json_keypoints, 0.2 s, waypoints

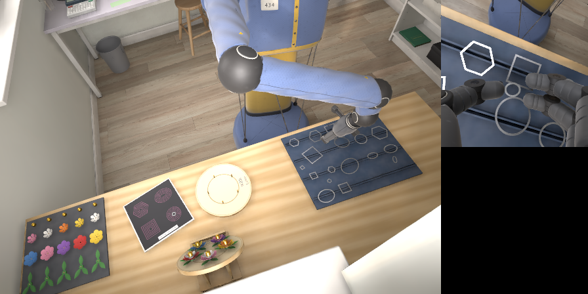R 541 161 821, -40 -9 -91, -49 86 13, 25, tips 0 -25 158, 15 23 160, -15 23 160. Base. Camera 1193 -224 1848, -53 -8 -84, 7 99 -13
{"arm": {"points": [588.3, 172.0, 931.0, 551.8, 141.7, 818.4, 529.5, 180.8, 824.3], "thumb": [0.0, -24.6, 158.1], "index": [15.2, 23.5, 159.9], "middle": [-15.2, 23.2, 160.0]}, "base": [0.0, 0.0, 0.000]}

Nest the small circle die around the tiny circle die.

{"arm": {"points": [588.0, 171.8, 929.5, 551.8, 141.4, 816.9, 529.5, 180.7, 822.7], "thumb": [0.0, -24.7, 158.2], "index": [15.2, 23.6, 159.8], "middle": [-15.2, 23.3, 159.9]}, "base": [0.1, 0.3, 0.001]}
